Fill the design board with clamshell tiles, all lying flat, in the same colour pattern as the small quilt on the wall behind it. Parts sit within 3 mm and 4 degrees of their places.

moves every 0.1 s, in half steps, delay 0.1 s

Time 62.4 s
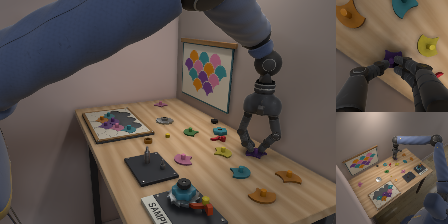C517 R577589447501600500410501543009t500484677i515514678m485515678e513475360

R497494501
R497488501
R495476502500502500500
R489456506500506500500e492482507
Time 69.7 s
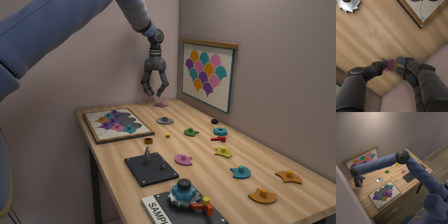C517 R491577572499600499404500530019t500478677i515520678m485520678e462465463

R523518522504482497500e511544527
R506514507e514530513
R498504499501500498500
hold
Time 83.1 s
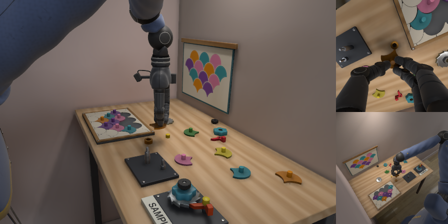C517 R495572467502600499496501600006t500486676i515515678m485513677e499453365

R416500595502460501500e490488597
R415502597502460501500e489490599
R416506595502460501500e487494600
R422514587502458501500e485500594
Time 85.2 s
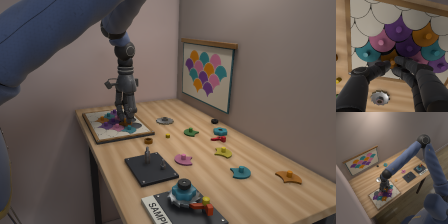C517 R463587502501600501445500583006t500486676i515515678m485513677e495455405

R490502498500496500500
R494500499
hold
Ri500496499
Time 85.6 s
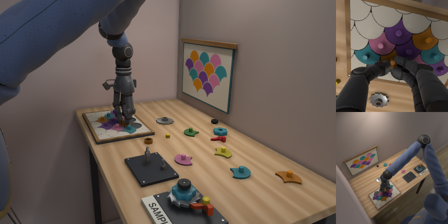C517 R462587501501600501443500582006t500486676i515515678m485513677e495455405

hold
Rt500501500i500497499
R497498501501496498500i500499500
R497498501501492498500t500499500i500501500m500501500
R497498501500492500500t500498500i500503500m500503500
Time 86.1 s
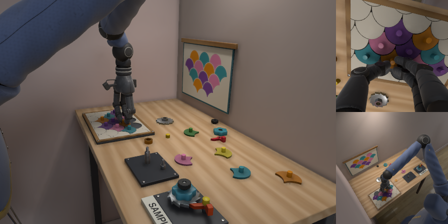C517 R462587501502600501441500581006t500486676i515515678m485513677e495455405

R497496501t500496500i500504500m500504500
R497490501500504500500t500496500i500504500m500504500
R498480499500508500500t500496500i500502500m500503500e495490491
R504462491500492500500t500497500m500503501e488476474
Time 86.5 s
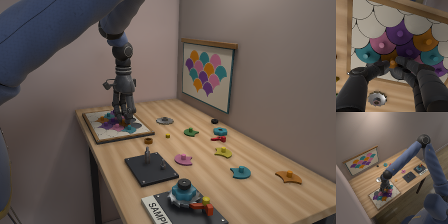C517 R462586501501600501441500581014t500482676i515519678m485517677e494454404

R514446480500470500500
R527450462500450500500t500498500m500502501
R538464447500434500500
R543478441500428500500e496482428
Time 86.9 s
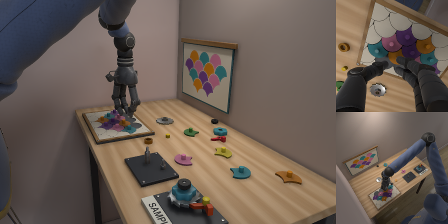C517 R467576494501600502421500561018t500479676i515520678m485519678e492448391

R545486442500428500500e495482431
R546490440498428499500e497488435
R547494438498428499500e499494436
R547496438500428500500e498496437
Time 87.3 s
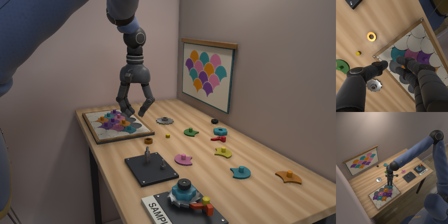C517 R478573481499600501400499510019t500478676i515520678m485519678e491445375

R544498439500428500500e497496441
R544498439499428497500e495496445
R546498440499428497500e492498446
R546496440499428497500e490496445
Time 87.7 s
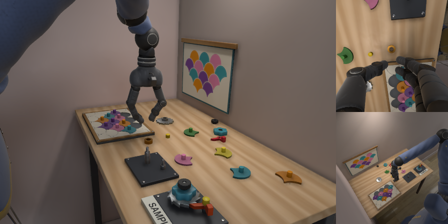C517 R488574467499600501410499456019t500478676i515520678m485520678e490444361

R546498440499428497500e491498447
R546498440499428497500e491498449
R543498441499430497500e503514446
R543498441499432497500e517532440
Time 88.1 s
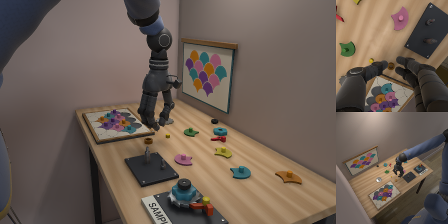C517 R499573453499600500447500415019t500478676i515520678m485520678e489444348

R542502442499432497500e532552436
R542506442499430497500e544572430
R542508442499432497500e530560437
R537516449498442499500e525554447
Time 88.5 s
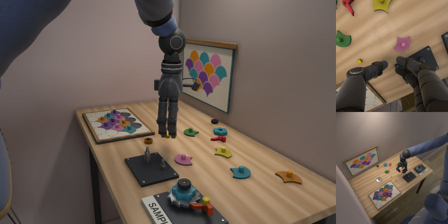C517 R509575439500600500498500400019t500478676i515520678m485520678e495457333

R529522461498458499500e526554459
R518524475499476497500
R506518492
R497506501
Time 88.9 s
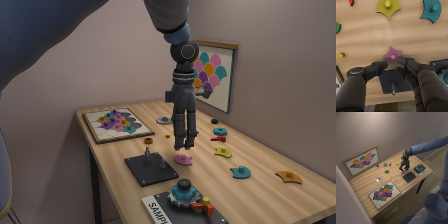C517 R516580431501600500525500403019t500478676i515520678m485520678e499464327

hold
hold
R498506499
R498516499
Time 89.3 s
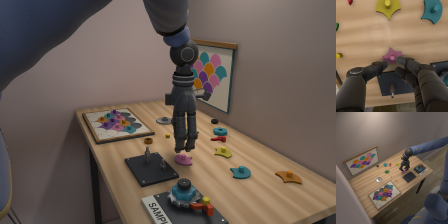C517 R515581431501600500524499403019t500478676i515520678m485520678e499465327

R497522501
R497522501500500500500t500502500i500498500m500499500
R497520501m500498499
R497518501t500502500i500497500m500497500
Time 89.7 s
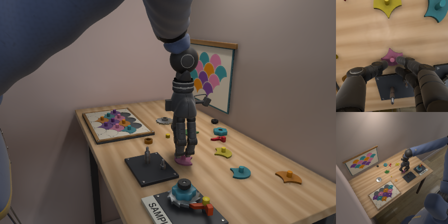C517 R515586431501600499524499403018t500479676i515519678m485519678e501467328

R497510501t500504500i500496500m500495500
R498504499t500504500i500496500
Rt500504500
Rt500502499m500498499
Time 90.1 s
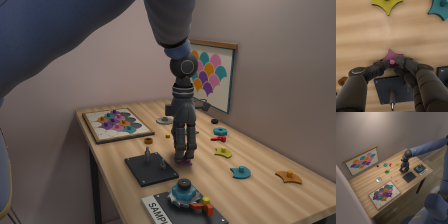C517 R515589431501600499524499403009t500483676i515515678m485515678e502469328

Rt500503499i500497499m500497499
hold
R497496501
R497488501i500497499
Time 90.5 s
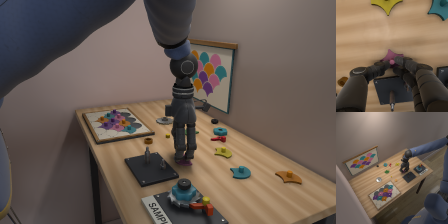C517 R515589431501600499524499403006t500485676i515514678m485512677e502469328

R496478503500502500500
R495460506500516500500e489484499
R491444514500532500500e485476504
R481444526500548500500e491480515
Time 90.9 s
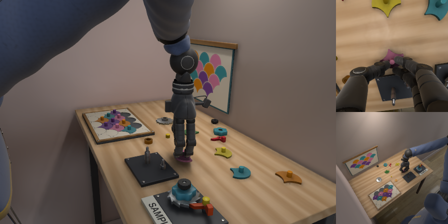C517 R515583432501600500516499401006t500485676i515514678m485512677e499465329

R476454537499562502500e498484528
R473466545497570501500e505486537
R469476547497570501500e507490541
R467482551500570500500e507494541
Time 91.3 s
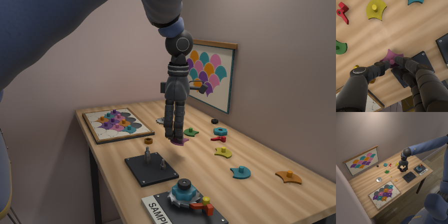C517 R510574441500600499468499405006t500485676i515514678m485512677e499461337

R466486550500570500500e509496542
R466490550500570500500e513500543
R467494553500570500500e512502545
R467496553499570502500e512504545
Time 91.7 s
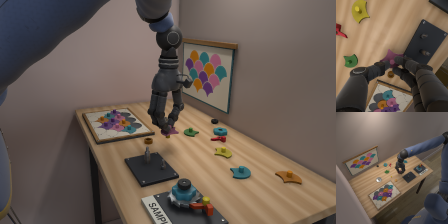C517 R503571452500600499424500435006t500485676i515514678m485512677e501459348

R465496552499570502500e512504545
R465496552500570500500e512506545
R465498552500572500500e512508545
R466498555500572500500e513510548
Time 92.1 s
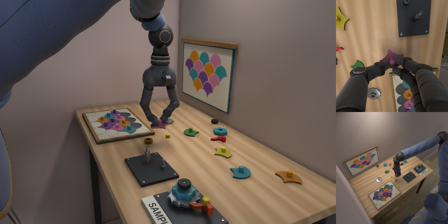C517 R495571464499600499401499484006t500485676i515514678m485512677e503459360

R467498553500570500500e511510547
R467500553500570500500e509510546
R467498553502570501500e508510548
R465500552500570500500e505506551
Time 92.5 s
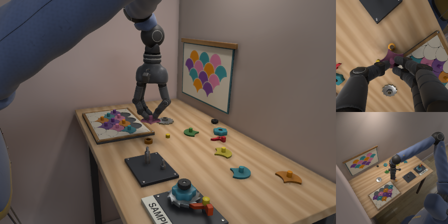C517 R488572476499600499408500538006t500485676i515514678m485512677e504460372

R465502552500570500500e487484551
R467506553500570500500e485486551
R467506551500570500500e499506550
R468516549500570500500e511522552
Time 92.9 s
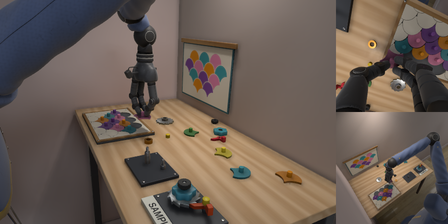C517 R481573487499600500440500580006t500485676i515514678m485512677e501458385

R470524546500568500500e514528551
R479536532500554500500e517534539
R485544517501536498500i500496499e519536526
R492532507503518499500e515526511
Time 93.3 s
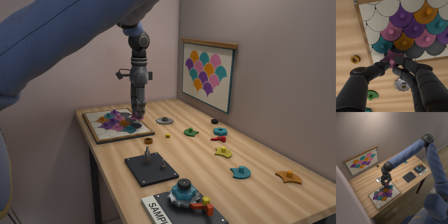C517 R476580496500600500482500598006t500485676i515514678m485512677e504464394

R496516503
hold
Rm500499500
hold
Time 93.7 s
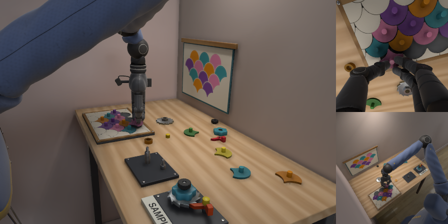C517 R476584497500600501487499599006t500485676i515514678m485512677e505466395

R497498501
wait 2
R498498499
R496498498
hold
R497498501
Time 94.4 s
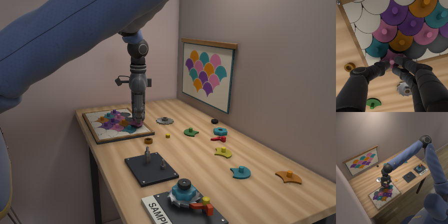C517 R476584496500600501486499599005t500485676i515514678m485511677e505466395

hold
hold
R494502499500506500500
R489504499500510500500
R491506500
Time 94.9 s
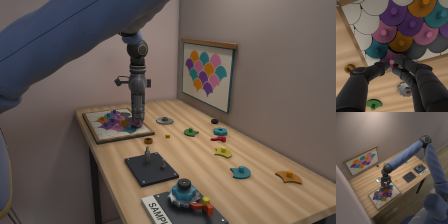C517 R475584496500600501490499600005t500485676i515514678m485511677e506466395

R495506502
R497506501
R497506501
R497506501500498500500
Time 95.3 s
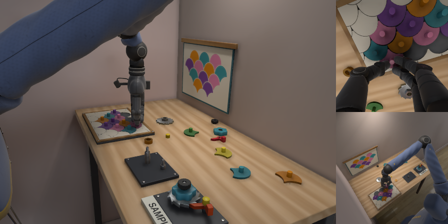C517 R474586496500600501491499600005t500485676i515514678m485511677e506468396

R497504501500496500500
R496502500
hold
hold
